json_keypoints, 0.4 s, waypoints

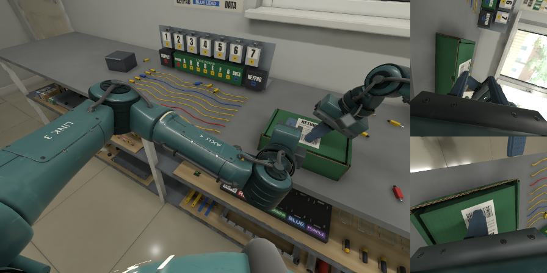R 566 -169 83, 12 36 -93, 23 90 38, 0. L 490 -84 147, 94 -27 -21, 20 -5 98, 45. Base. Head 15 43. Camera 109 21 448, 71 19 -68, 26 -97 0
{"right": {"points": [551.1, -211.6, 193.8, 563.5, -177.6, 79.0, 568.1, -159.7, 86.5]}, "left": {"points": [377.5, -52.3, 172.2, 497.0, -86.1, 178.8, 483.8, -82.8, 115.3]}, "base": [0.0, 0.0, 0.000], "head": [0.259, 0.746]}

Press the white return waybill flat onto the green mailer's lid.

{"right": {"points": [549.1, -217.5, 215.3, 556.3, -201.6, 92.9, 569.9, -147.6, 115.4]}, "left": {"points": [378.2, -52.8, 171.4, 497.7, -86.5, 177.8, 484.3, -83.2, 114.3]}}
